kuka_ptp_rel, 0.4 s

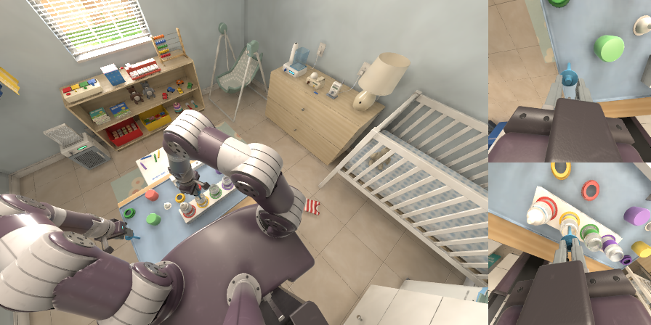R joints -33 33 34 92 1 22 -16, 372 19 203, -1 0 -100, 74 -67 -1, 12. L joints 32 46 34 88 1 12 -44, 371 382 124, 0 0 -100, -20 -98 0, 29. Torso joints 858. Base. Camera 0 -35 940, 46 -26 -85, -50 -87 0

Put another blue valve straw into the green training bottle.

R: PTP_REL {A1 -0.17, A2 6.68, A3 1.25, A4 -4.29, A5 -1.20, A6 -3.53, A7 1.30}
R: GRIP(8.8)
L: PTP_REL {A1 -0.17, A2 1.93, A3 0.04, A4 -1.47, A5 -0.25, A6 -0.39, A7 0.42}
L: GRIP(9.6)
